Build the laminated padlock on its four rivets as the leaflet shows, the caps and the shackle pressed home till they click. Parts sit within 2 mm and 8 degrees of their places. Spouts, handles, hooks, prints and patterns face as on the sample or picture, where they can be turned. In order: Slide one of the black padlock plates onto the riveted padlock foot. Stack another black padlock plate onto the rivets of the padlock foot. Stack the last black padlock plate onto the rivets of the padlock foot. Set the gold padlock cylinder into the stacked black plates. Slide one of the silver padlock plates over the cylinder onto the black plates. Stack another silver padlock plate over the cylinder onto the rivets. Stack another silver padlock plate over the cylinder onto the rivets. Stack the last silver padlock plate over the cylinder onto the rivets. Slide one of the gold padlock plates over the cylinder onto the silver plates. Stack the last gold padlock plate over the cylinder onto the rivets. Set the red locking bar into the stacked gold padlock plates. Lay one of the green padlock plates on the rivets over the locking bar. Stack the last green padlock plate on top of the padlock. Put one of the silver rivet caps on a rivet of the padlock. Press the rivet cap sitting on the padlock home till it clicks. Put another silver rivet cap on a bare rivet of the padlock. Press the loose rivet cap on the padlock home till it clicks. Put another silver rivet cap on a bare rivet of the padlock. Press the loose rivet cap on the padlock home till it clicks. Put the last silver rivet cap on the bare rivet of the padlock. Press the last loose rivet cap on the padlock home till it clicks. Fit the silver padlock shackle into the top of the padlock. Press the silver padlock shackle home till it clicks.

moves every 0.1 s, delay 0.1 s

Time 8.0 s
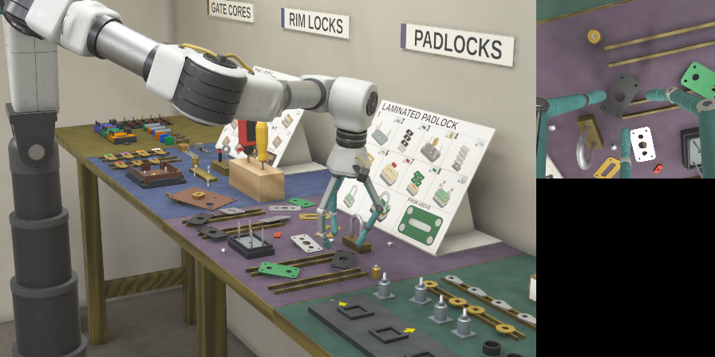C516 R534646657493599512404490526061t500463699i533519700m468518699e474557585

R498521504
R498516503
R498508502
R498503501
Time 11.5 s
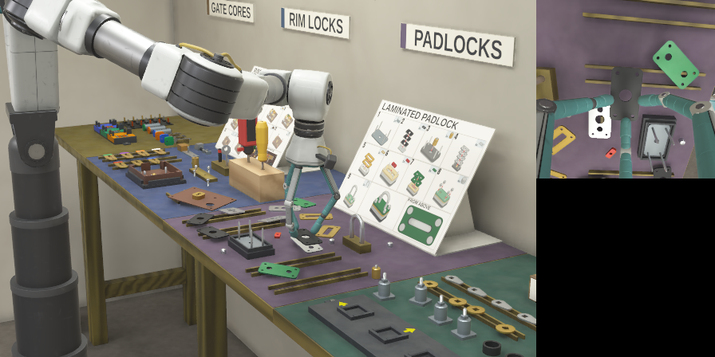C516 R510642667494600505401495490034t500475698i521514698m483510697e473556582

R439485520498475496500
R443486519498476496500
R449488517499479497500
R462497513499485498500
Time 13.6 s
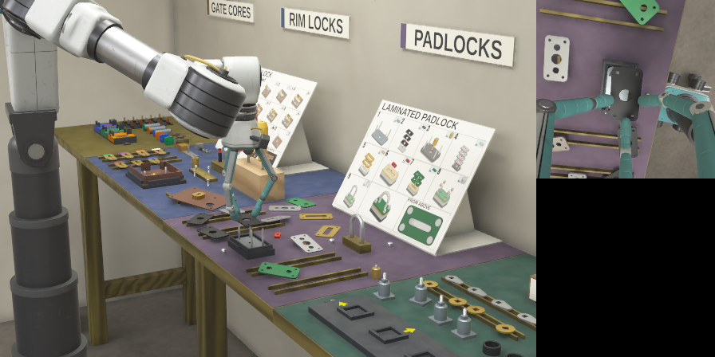C516 R484639678498600500400498495034t500475698i521514698m483510697e474563588

hold
R499499501
hold
hold
R502499505
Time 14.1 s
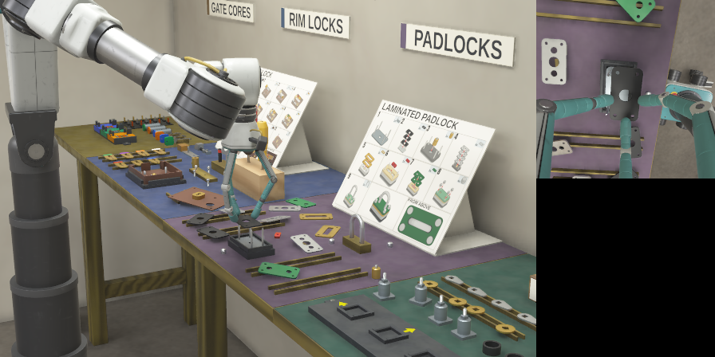C516 R484639679498600500400498498034t500475698i521514698m483510697e473563588

R504500509499500499500
R506501510
R504502509
R502503505500500499500
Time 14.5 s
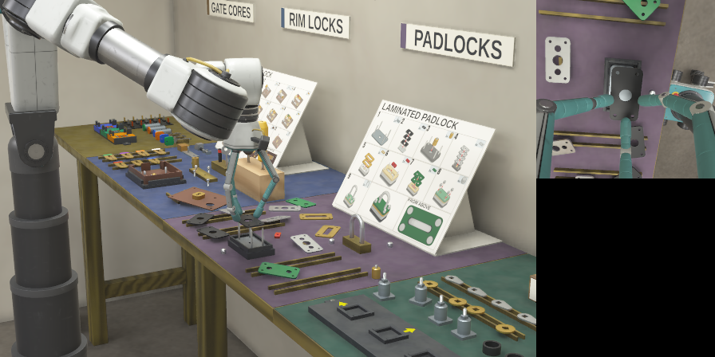C516 R486640681499600499400499498034t500475698i521514698m483510697e475564591

R500505502
R499507500
R499507500
R498509501
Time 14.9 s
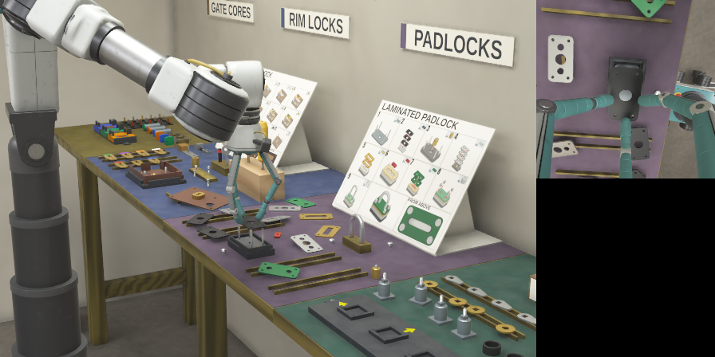C516 R486642682499600500400499498034t500475698i521514698m483510697e474565592

R498511501
R498514501
R499515500
R499514500
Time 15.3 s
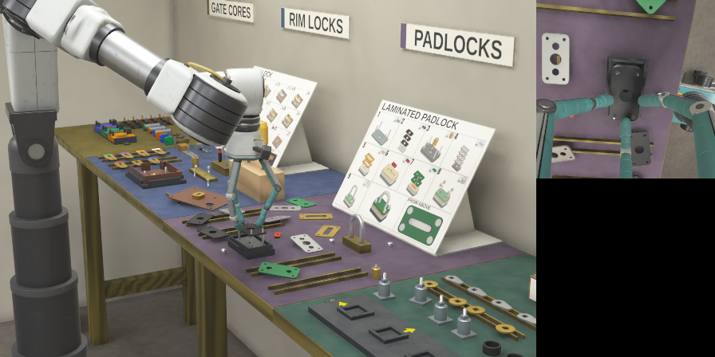C516 R486646682499600500400499498034t500475698i521514698m483510697e474567592

R499511501
R499507501
hold
R499500500
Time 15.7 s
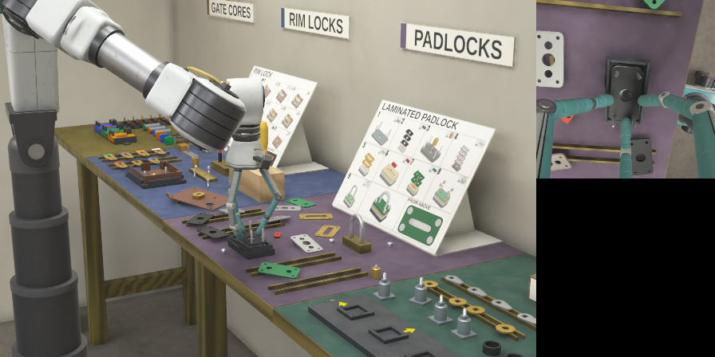C516 R486650682499600500400499497034t500475698i521514698m483510697e473568592

hold
hold
Rt500501500i498497499m499501500
Rt500496501i503500500m493504501
Rt500490501i509503501m487507502
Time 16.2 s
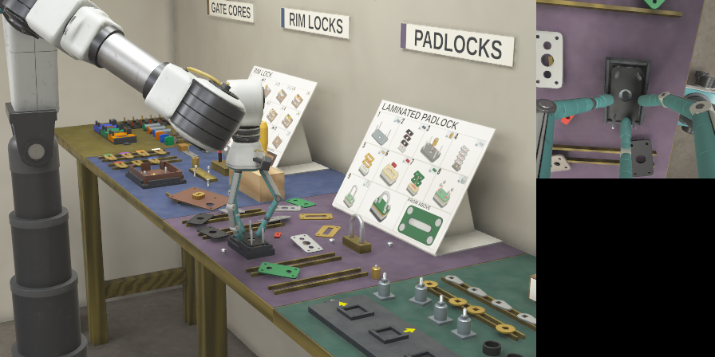C516 R486651682499600500400499498036t500474698i521513698m481511698e473568592

Rt500489501i511506502m487507502
hold
Ri503502500
hold
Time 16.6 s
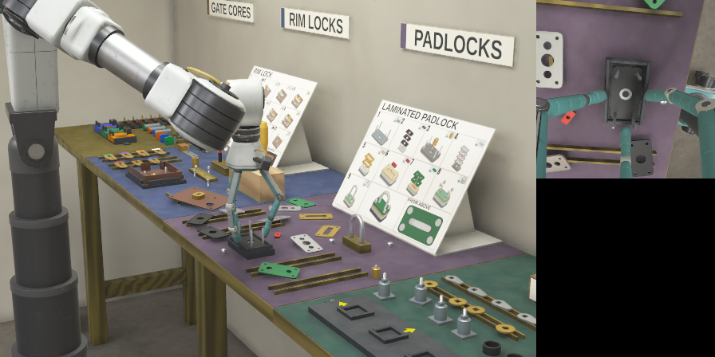C516 R486650682499600500400499498061t500463699i532519700m468518700e473568592

hold
R498493501
R498484501
R496473503500498500500e506486498
R491467507500493500500
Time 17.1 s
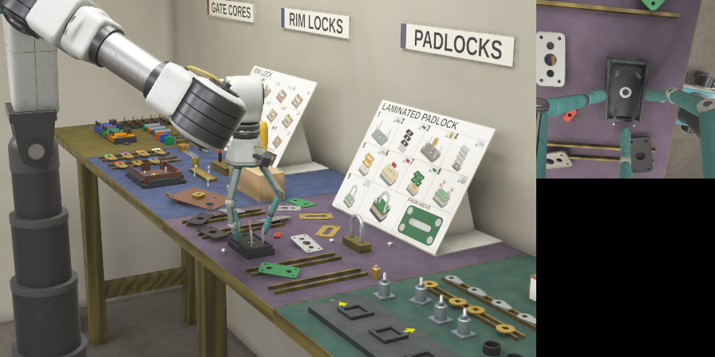C516 R486646682499600500400499497061t500463699i532519699m468518700e474567592

R482471515500485500500
R472484523500477500500
R465497529500472500500
R462504530500469499500
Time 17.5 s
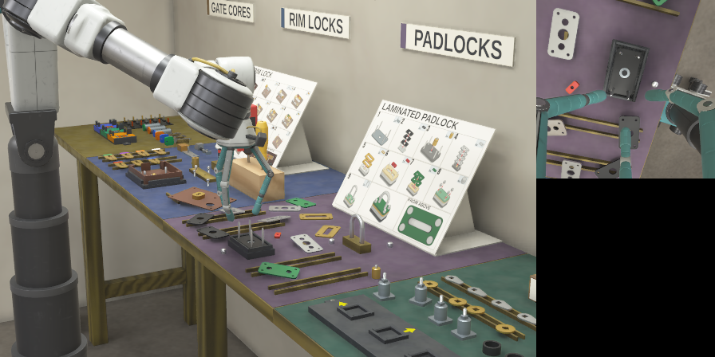C516 R478640688500600500403500474061t500463699i532519699m468518700e477565597

R464505529500471499500
R468505525500474499500
R475507520500479500500
R482510514501485500500
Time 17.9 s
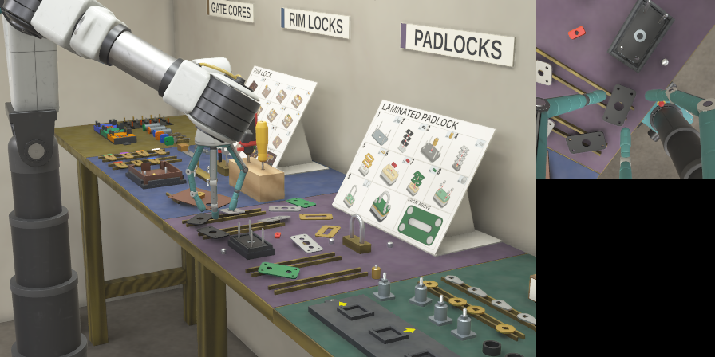C516 R468642697501600500417500445061t500463699i532519699m468518700e479569607

R488510509501491500500
hold
R497502502
hold
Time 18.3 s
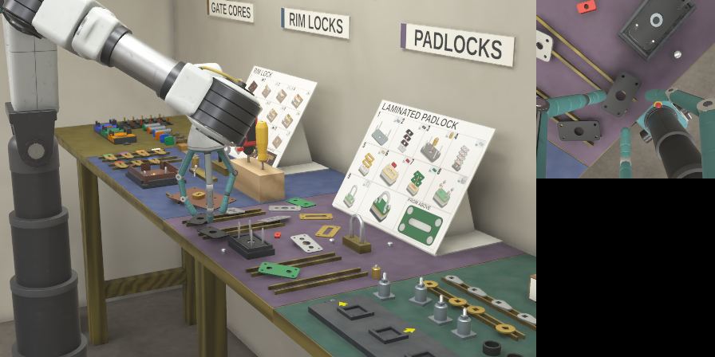C516 R465645699501600500421501438061t500463699i532519699m468518700e479570609

hold
hold
R498506502499500500500
R497513503
R496519504499499501500
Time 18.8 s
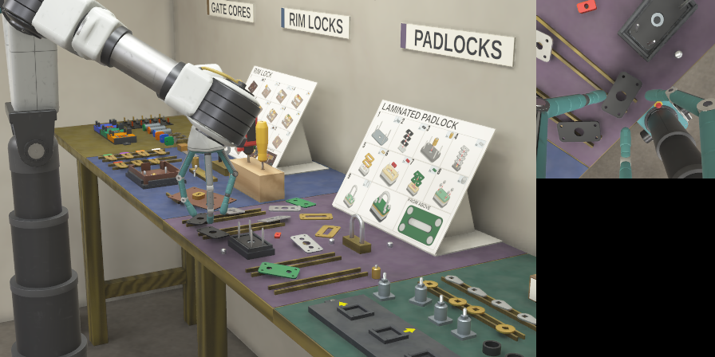C516 R465646700501600500421501438061t500463699i532519699m468518700e479571609

R496521503
R497519502
R498515501
R499509501
